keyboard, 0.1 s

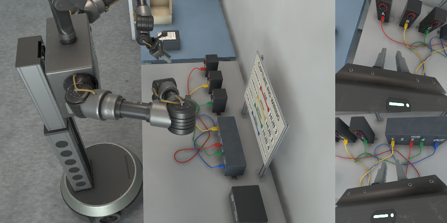R 104 1161 909, 59 77 22, 35 0 -94, 25. L 11 1161 1314, 63 78 5, 9 0 -100, 28. Base. Camera 2139, 0 78 63, 100 0 0

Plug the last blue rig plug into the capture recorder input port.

L> r1 s1 B 0 0 -3.1
